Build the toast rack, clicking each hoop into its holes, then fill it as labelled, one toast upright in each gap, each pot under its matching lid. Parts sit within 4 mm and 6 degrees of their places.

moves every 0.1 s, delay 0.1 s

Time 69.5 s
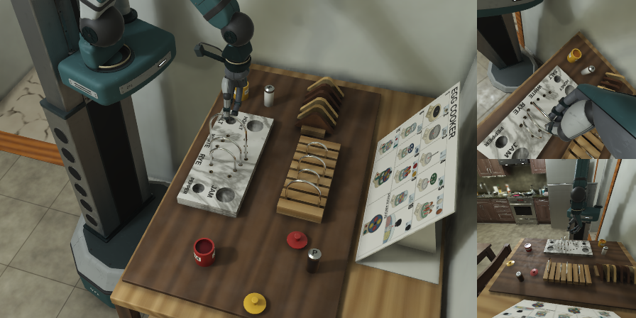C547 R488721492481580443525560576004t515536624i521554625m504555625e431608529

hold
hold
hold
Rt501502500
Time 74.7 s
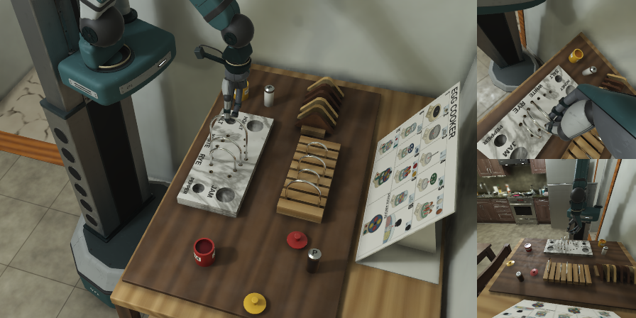C547 R489723492483580442522560577003t515536624i521554625m504555625e432608529

R500503500
hold
hold
hold
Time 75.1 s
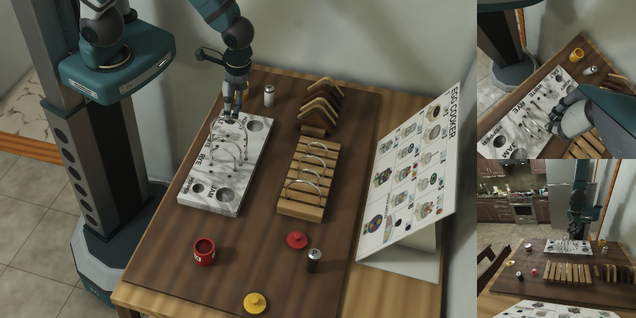C547 R489724492483580442522560577003t515536624i521554625m504555625e433608529

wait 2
R500501500
R499502499
R499504497
R500504496
R500504497
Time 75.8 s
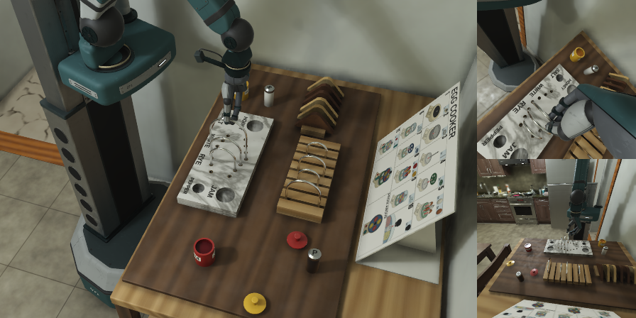C547 R488725491483580442522560577003t515536624i521554625m504555625e434609528

R500503498
hold
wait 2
R500500501t499501500i500499500
Rt501500500i500499500m500499500
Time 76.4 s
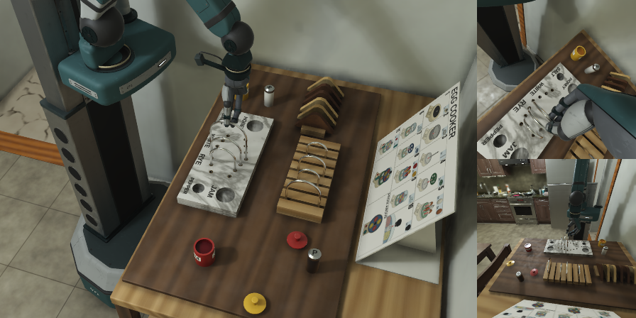C547 R488726490483580442522560577003t515536624i521554625m504555625e434609527

R500500501t500498500i500502500m500502500
Rt500496500i500505500m500505500
R500500501t500493500i500511500m500509500
R500499502t500496500i500508500m500507500
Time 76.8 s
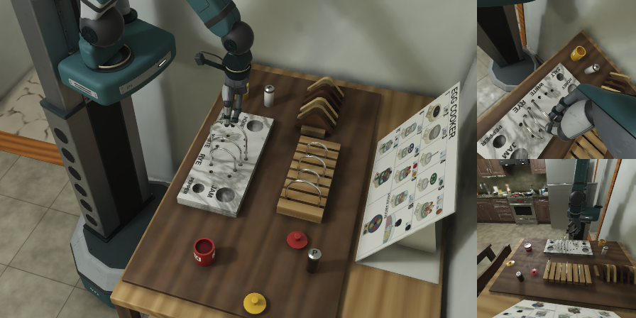C547 R488726490483580442522560577009t515533624i522557625m504558625e434609527

R500496504
R500493506t500506500i500495500m500495500
R500492505t500505500i500495500m500495500
R500492503t500505500i500494500m500495500
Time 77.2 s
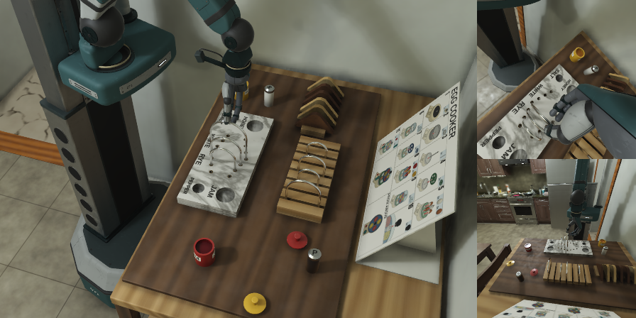C547 R488724492483580442522560577014t515533624i522561626m504561625e433608529

R500493498500501500500t500504500i500494500m500495500
R499494494500502500500i500494500m500495500
R498495494500502500500t500503500i500494500m500495500
R499497496t500504500i499495499m500495499
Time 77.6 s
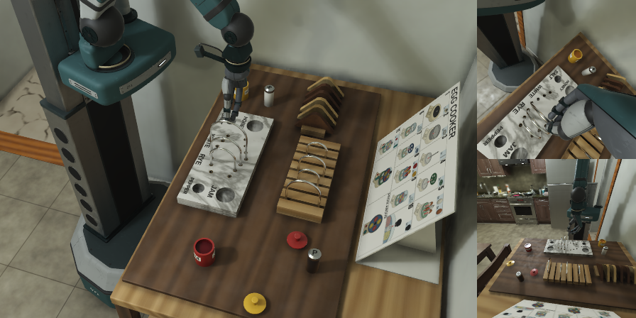C547 R488721491482580443524560576002t515537624i522554626m504555625e431608529

R500498498m500496500
Rt500504500
Rt500501500i500498500m500501500
Rt500506498i500495499m500499499
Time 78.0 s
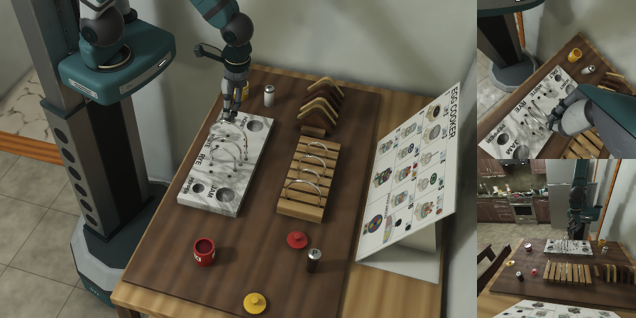C547 R488721491482580443524560576000t515540624i521551625m504551625e431608529

Rt500504499i500496499
hold
Rm500499500
Rm500499500
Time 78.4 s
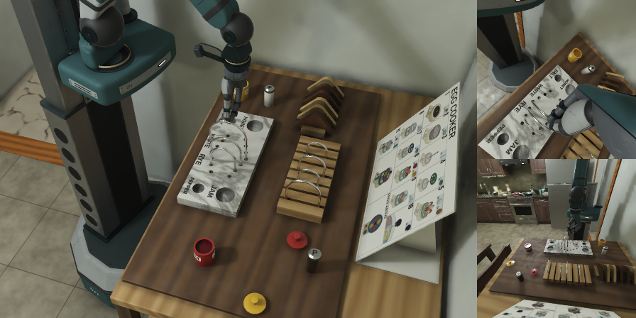C547 R488721491482580443524560576000t515540625i521549625m504550625e431608529

hold
hold
hold
hold
hold
hold
hold
Ri500499499
hold
hold
Rt500503499i500501500
Ri500501500
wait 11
Rt500503498
hold
Rt500504498
hold
R499502499500501500500
R499504499
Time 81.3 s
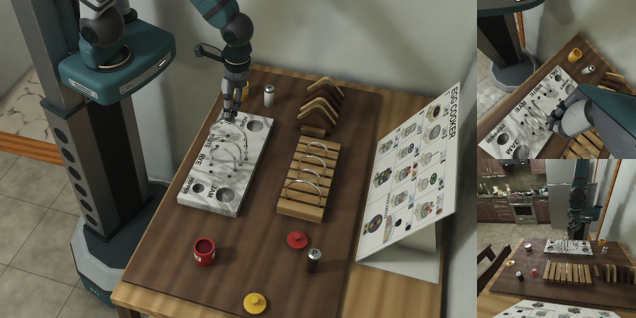C547 R488721491482580443525560576000t514539624i521548625m504549625e431608529

R499506499
R500507500
R500508500
R500510500
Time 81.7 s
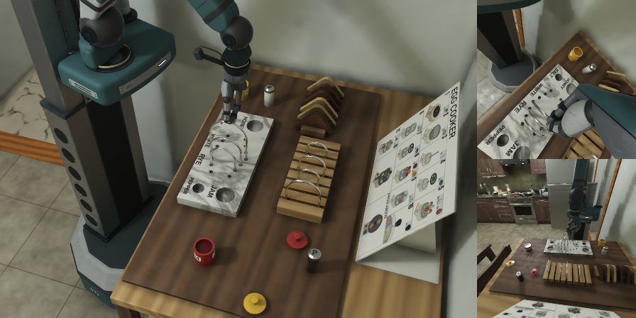C547 R488723490482580443525560576000t513538624i521545624m504547623e433608528

R499512500i501505501
R500514499
R499514498t501507498i502508502
R499513497i502510503
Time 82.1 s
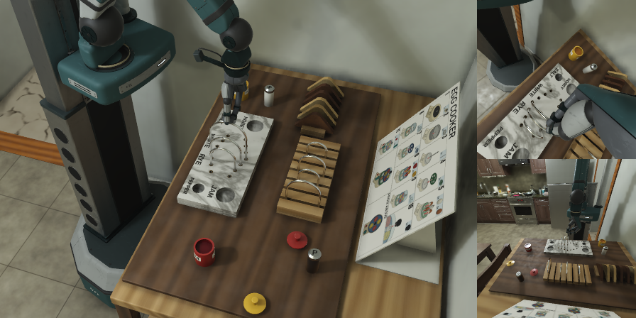C547 R488725491482580442525560576000t512534625i520540622m505542620e433608528

Ri502512504
Rt501509498i503513504
Ri503513504
Rt501509498i503513504
Rt501508498i503514504
R498508497i503514504
R498504497i503514504
R499496497i503514504
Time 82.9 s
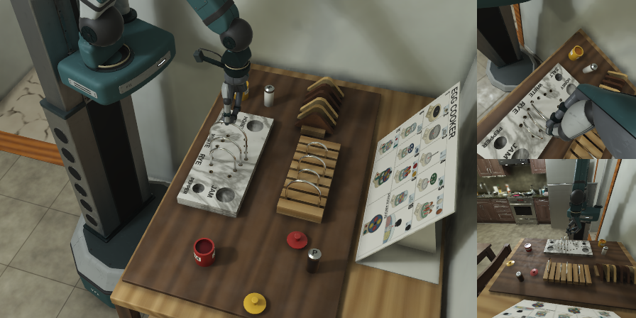C547 R488725491482580442525560576000t512533625i520539621m505542620e433609528

R500488496t501506498i504516504m499507504
R505482493t500499499m500509503
R512479489t500491501i502512500m500508501
R522482482t500488501i501515501m500513501
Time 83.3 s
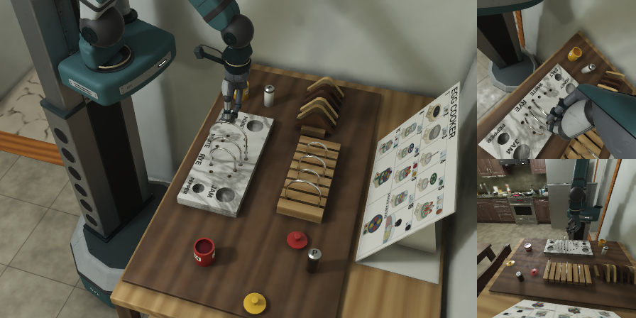C547 R489720489481580443525560576000t513538623i523553626m504550624e432608529

R530489475t501492500i500511500
R536495470t501497500i499506500
R539499467i498500499m500503500
R541501465t501501500i498499500
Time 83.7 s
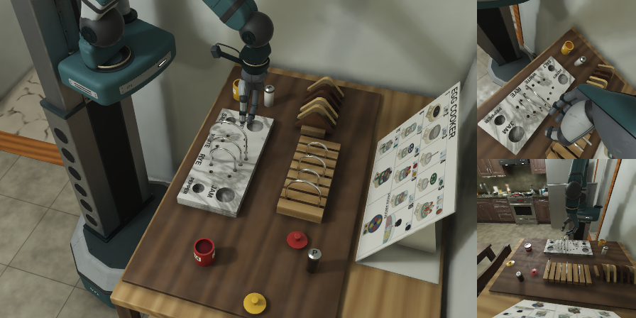C547 R501715480481580443525560576022t513528624i524566626m504562625e439612524

R541503465
R539507467t501501500i499499500
R537513468t501501500
R535520470
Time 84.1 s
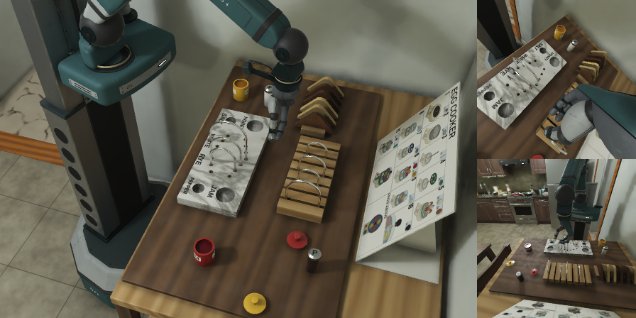C547 R518716465481580443525560576021t514528624i522565626m504564625e453624514

R532525473
R528526477t501501500i499499500
R521522482
R514515488
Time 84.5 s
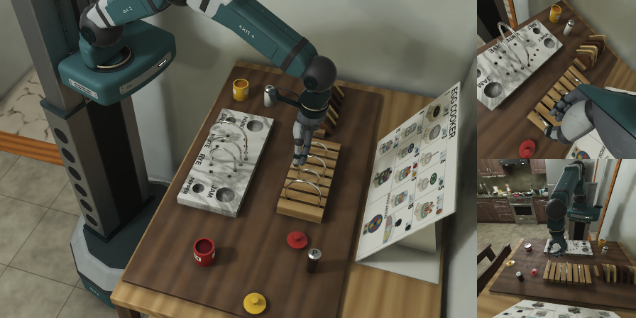C547 R533727453481580443525560576020t515529624i521564625m504564625e467644504

R508508493
R503503497
hold
R500500500
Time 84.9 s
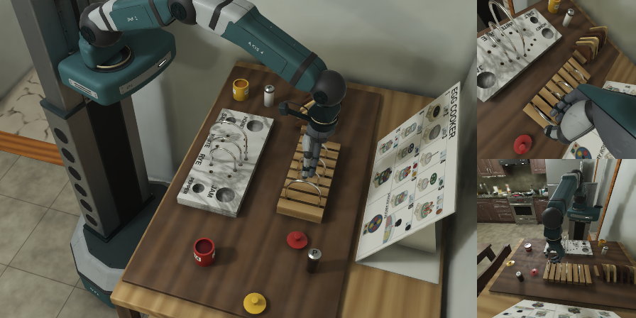C547 R535730450481580443525560576019t515530624i521563625m504564625e469648502

hold
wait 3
R500503500
R500506500
R500510499
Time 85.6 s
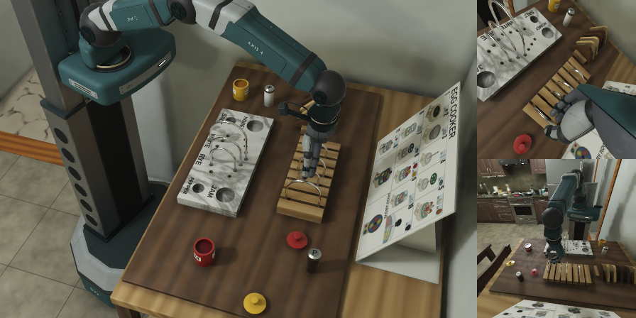C547 R536731450481580443525560576019t515530624i521563625m504564625e469648502

R500512499
R499512498500499500500
R499510497t500504500i500495500m500495500
R499506498
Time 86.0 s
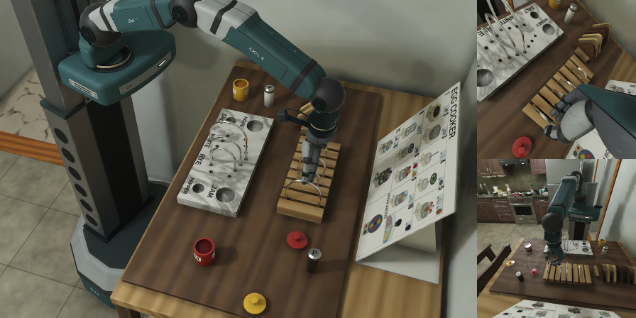C547 R535735449482580443524560576019t515530624i521563625m504563625e470650501

R499503499i500495500m500495500
Rt500504500i500495500m500495500
R500501500i500495500m500495500
Rt500503500i500495500m500495500
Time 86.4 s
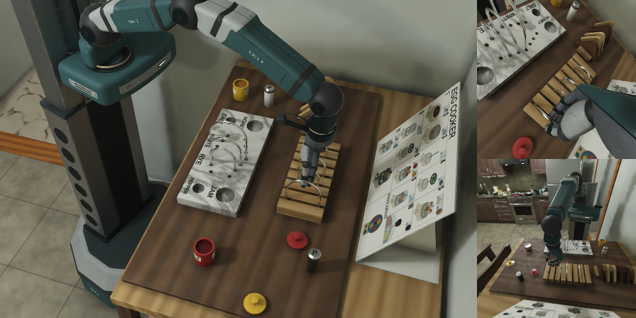C547 R535737449482580443524560576008t516534624i521557626m504557625e470651501

Rt500504500i500494500m500495500
Rm500496500
R500499500t499500500i500498499m500499499
R500498500t500501499
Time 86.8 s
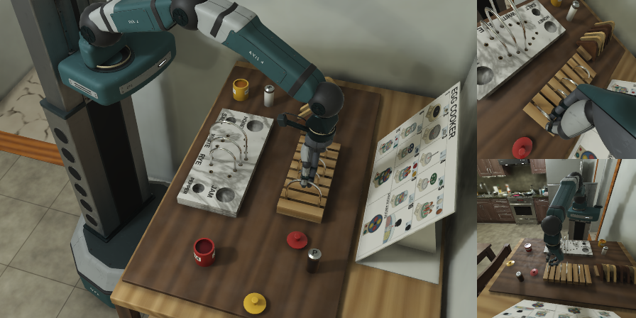C547 R535737449482580443524560576001t515536625i521552626m504553626e470651501

R500495500i500499499
R500490500
R499484500
R498478502
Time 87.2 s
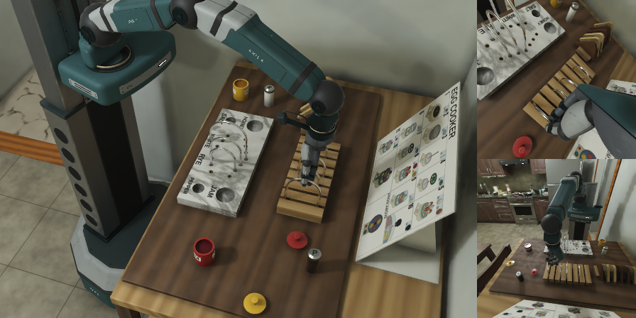C547 R535734449482580443524560576002t515534624i521550625m504553625e469649502

R496471504
R494464508i500503500m500499499
R490459512500501500500
R487455515
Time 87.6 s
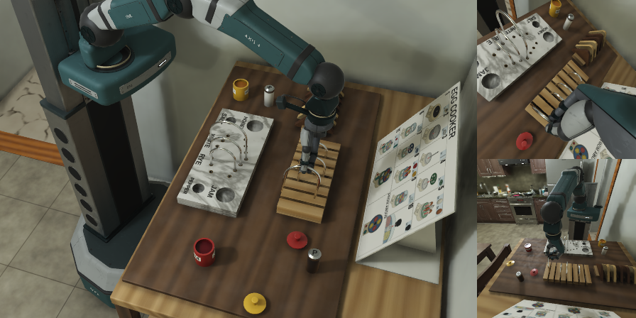C547 R533721451482580442524560576002t515534624i521549625m504553625e465640505

R485451516
R484450518
R483453520500501501500
R482456522
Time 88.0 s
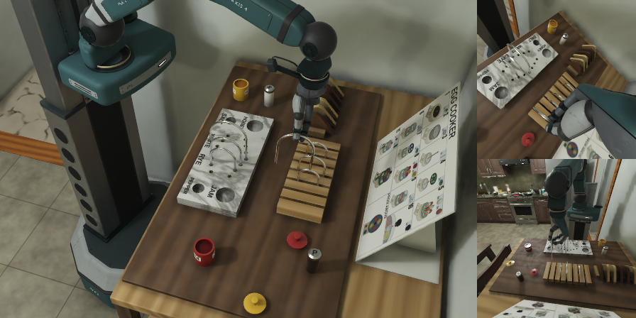C547 R527700459482580442525560576002t515534624i520550625m504553624e456627512

R479464525
R475472529500501501500
R470483533
R467491537
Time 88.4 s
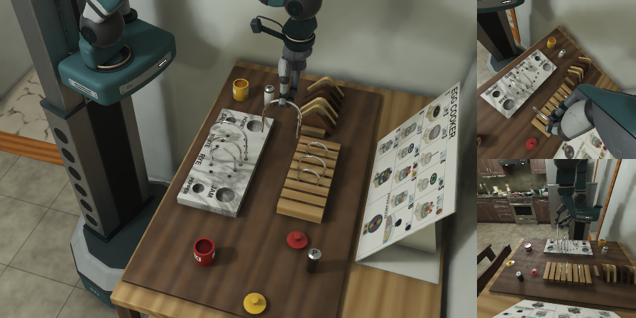C547 R517686470481580443526560576002t515534624i520550625m504553624e444615521

R465497540500501500500
R464499541
R465502540500501501500
R467507537
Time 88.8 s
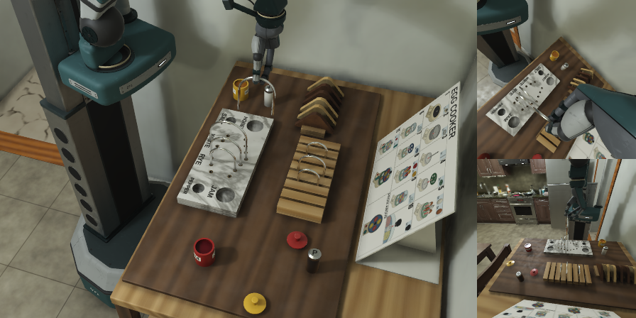C547 R502685487481580443526560575002t515534624i520550625m504553624e428606532

R474516530500501501500
R481526522
R488537513500501501500
R494546507
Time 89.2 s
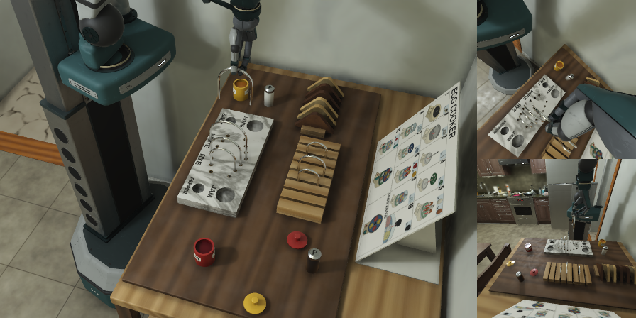C547 R492691498480580443527560575002t515534624i520550625m504553624e421604536

R498551503
R499552500500501500500
R500548499
R500543500
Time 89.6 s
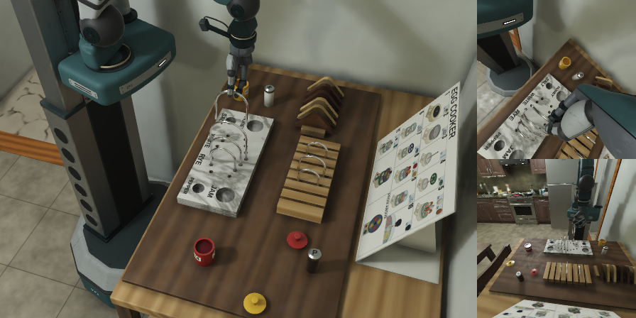C547 R491715500478580444528560575002t515534624i520550625m504553624e430607532

R500534501
R500524500
R499515500
R499508500
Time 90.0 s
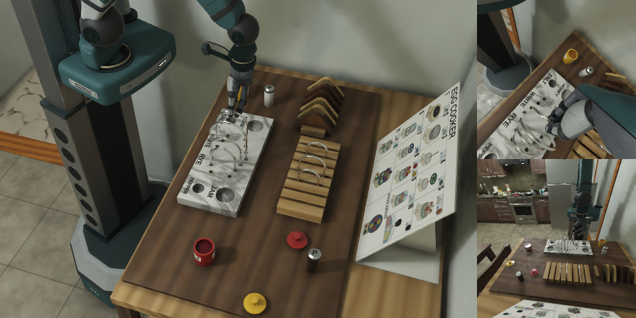C547 R491728500478580444528560575002t515534624i520550625m504553624e437610530

R500504500
hold
hold
hold
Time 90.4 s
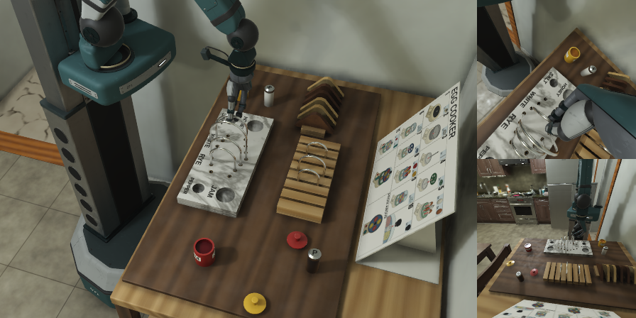C547 R491730500479580444528560575002t515534624i520550625m504553624e437610530

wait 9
R500500499
R500500498500501500500
R500501497500502500500
R500502495500503500500
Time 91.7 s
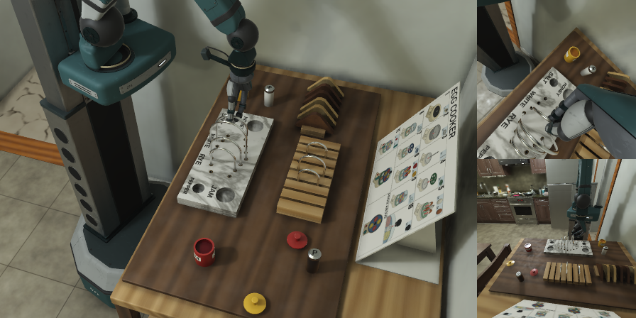C547 R491730499478580444528560575002t515534624i520550625m504553624e438610529

R500502494500503500500
R500501495500503500500
R500501496500503500500
hold
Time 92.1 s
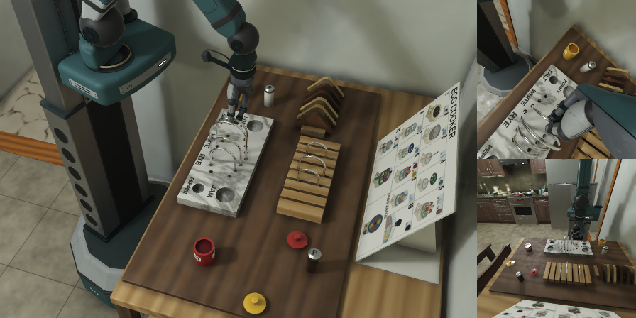C547 R491731497476580445532560573002t515535624i520550625m504553624e439611528

hold
R500500500
hold
hold
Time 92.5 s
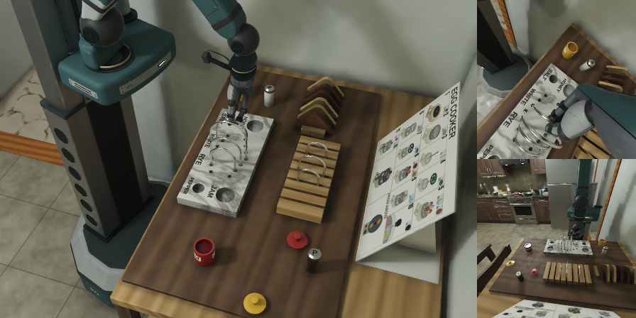C547 R491731497475580445533560573002t515535624i520550625m504553624e439611528

hold
hold
hold
hold
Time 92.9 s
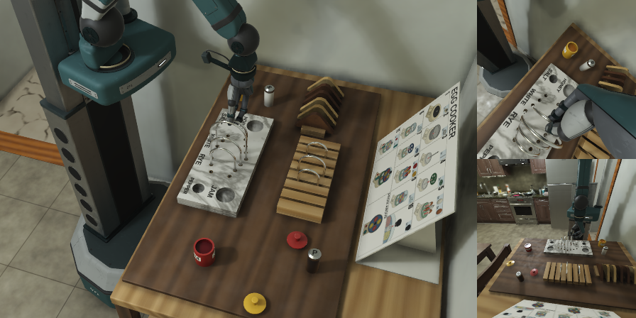C547 R491731497475580445532560573002t515535624i520550625m504553624e439611528

hold
hold
hold
hold
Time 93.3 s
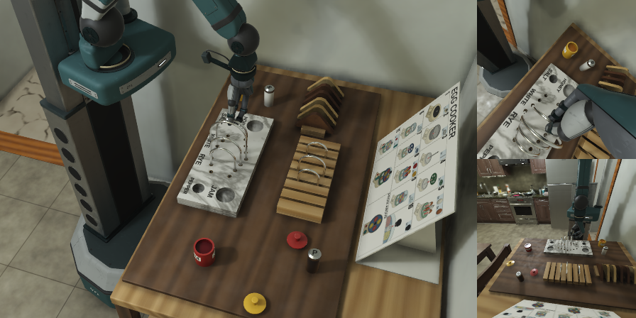C547 R491731497475580445532560573002t515535624i520550625m504553624e439611528

hold
hold
hold
hold
hold
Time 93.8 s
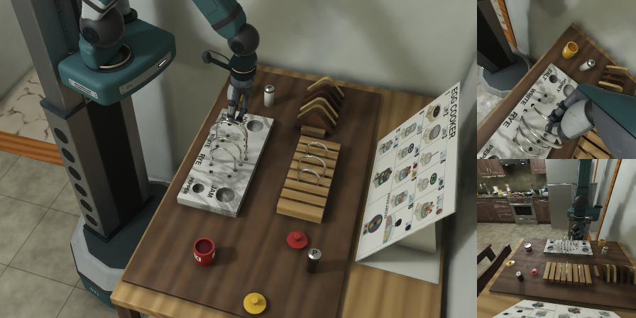C547 R491731497475580445532560573002t515535624i520550625m504553624e439611528

R500500500
R500501500500499500500
R500502501
R500503501
R500504500
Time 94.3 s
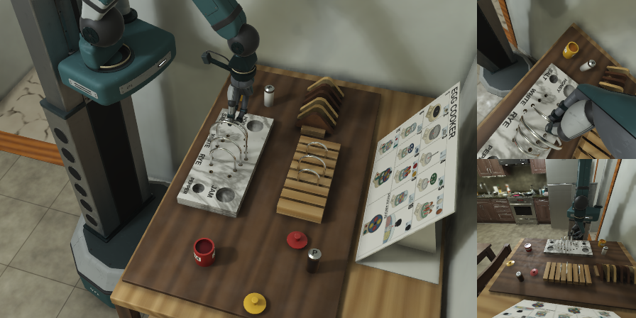C547 R491732497476580445532560573002t515535624i520550626m504553624e439611528

R500504500
R500503500
R500502500
hold
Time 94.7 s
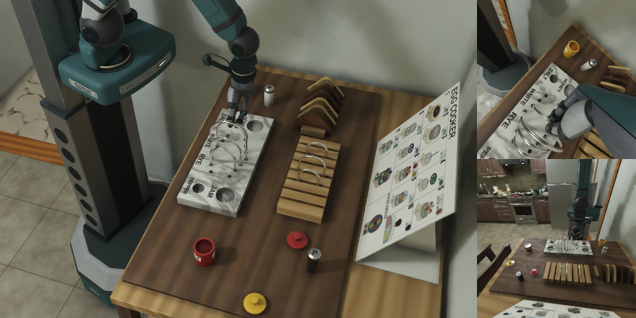C547 R491733497476580445532560573002t515535624i520550626m504553624e440611527

R500501500
hold
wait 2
R499501500
R499502499
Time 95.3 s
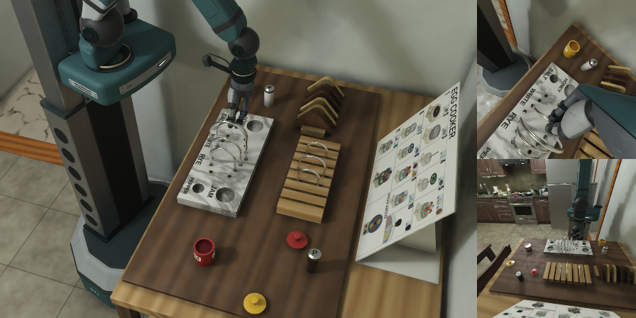C547 R491734497476580445532560573002t515535624i520550626m504553624e440612527

R498503498
R498504498
R498504499
R499503499
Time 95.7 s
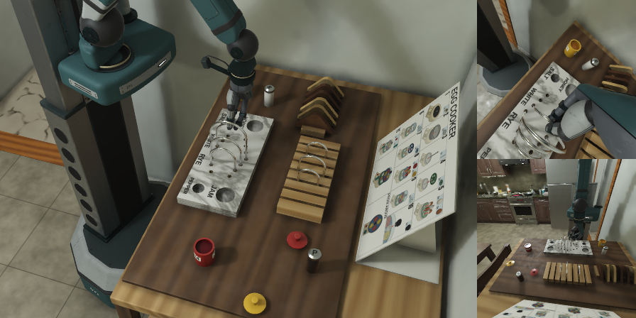C547 R490735496476580445532560573002t515535624i520550626m504553624e441612527

hold
R500500500
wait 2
Rt500502500i500501500
R500500501t500499500i500501500
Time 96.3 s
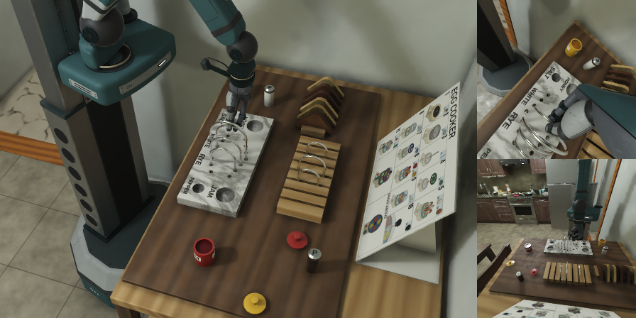C547 R490736496476580445532560573002t515535624i521550626m504553624e441612526

Rt500498500i500502501m500502500
Rt500496500i500508502m500505500
Rt500493499i500516500m500509500
R501498502t500494500i500516500m500508501
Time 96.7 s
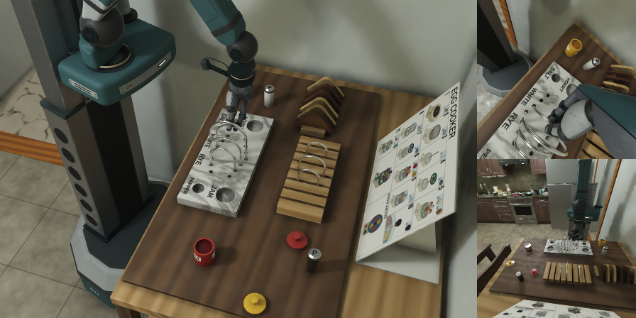C547 R490736496476580445532560573006t515532624i520551626m504555624e441612527

R502495504t500499500i500510499m500506501
R502492505t500507500i501493499m500497501
R501491504500499500500i501493499
R500492502500497500500t500506500i500493499m500495500
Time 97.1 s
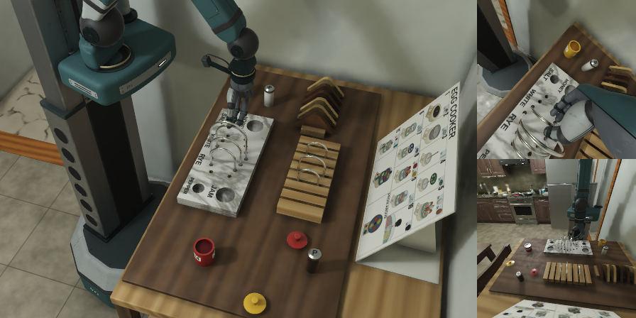C547 R491734498476580445532560573019t515529624i521564626m504562625e440611528

R498493498500495500500t500505500i500494500m500495500
R497494495500494500500i500496500m500495500
R497495494500495500500t500504500i500495500m500495500
R498497496500496500500t500504500i500496500m500495500
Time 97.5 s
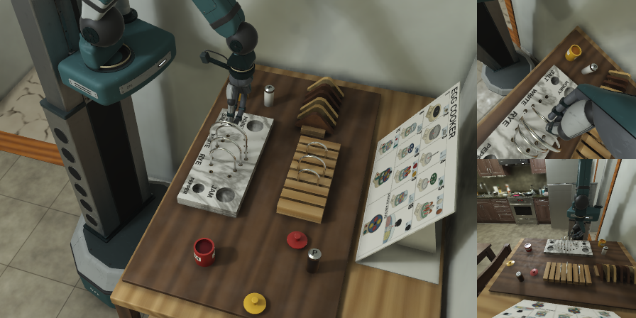C547 R490731497480580443526560575002t515537624i521554625m504554626e437610528

R499498498t500504500
Rt500505500
Rt501504499i500496498m500498499
Rt501507498i499495498
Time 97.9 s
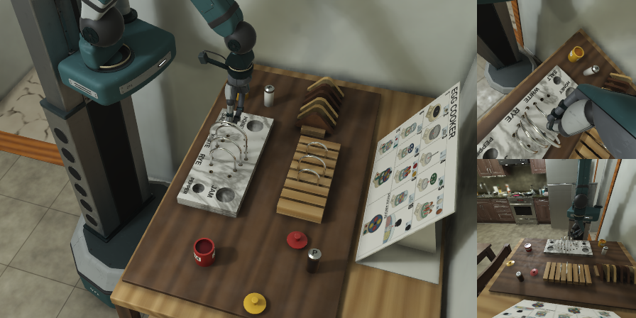C547 R490730496481580443524560576000t515541625i521552626m504550626e437610528

Rt501505498
Rt501504499i499497499
hold
hold
Rt501503499
hold
hold
hold
hold
Rt501504499
hold
hold
Rt501503499i500497499
hold
hold
Ri500497499
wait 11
R499501500500499500500
R499503499
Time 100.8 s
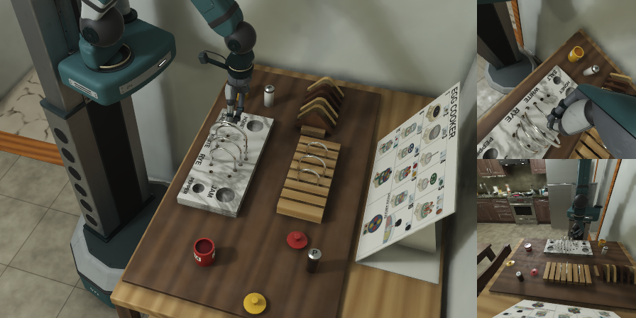C547 R490730496482580443524560576000t515541624i521551626m504550625e437610528

R499505499
R500507500
R500509500
R500510500t501504498
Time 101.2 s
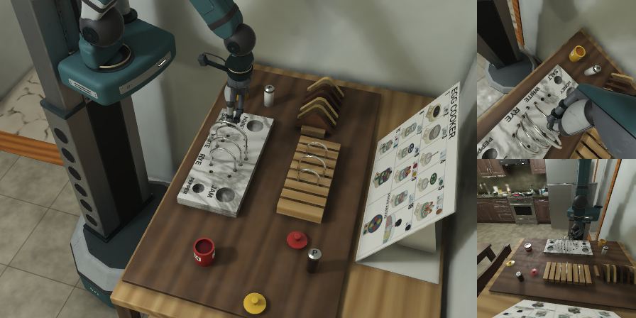C547 R490732496482580443524560576000t514539625i521547624m504549625e438610528

R499512499t501505498
R499514498i501504501m500502501
R499514497t502507498i501506502
R499514496
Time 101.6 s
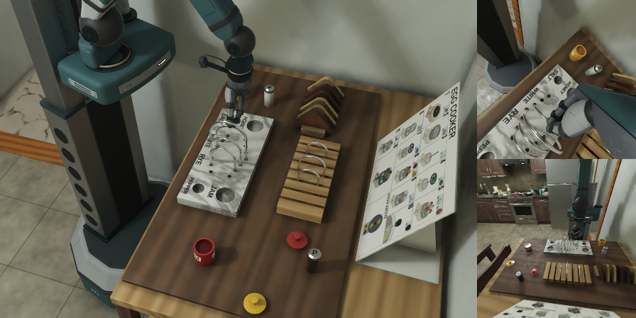C547 R490734497483580442524560576000t513535625i520541621m504543621e439611528

Rt502511497i501507503m500504503
Rt503512497i501506503
Rt503513497i501506503
Ri501506503
hold
R499509495i501505503
R499505495t503514497
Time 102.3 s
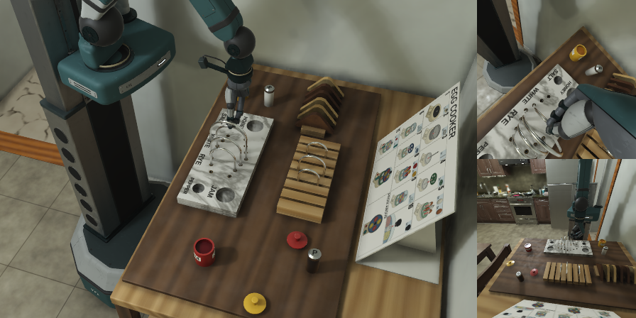C547 R490734497483580442524560576000t512534625i520540620m505542620e439611528

R499499495
R502492495i500502502
R509487494t503507498i500506503m499506503
R518484494t502497499i500511502m499511502
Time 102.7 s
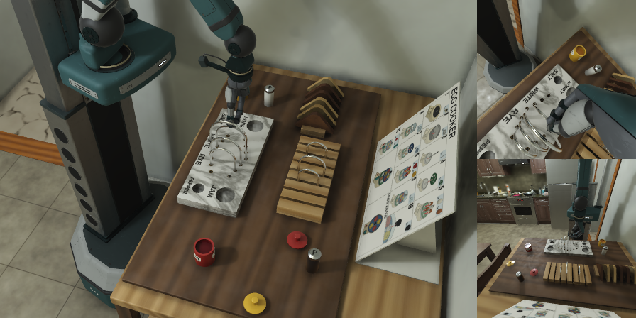C547 R490732496482580443524560576000t513539625i521546624m505547624e438611528

R529486491t502492499i501516502m500510500
R539491486t502491500m500512500
R546496482i500510500
R548500481i499505499
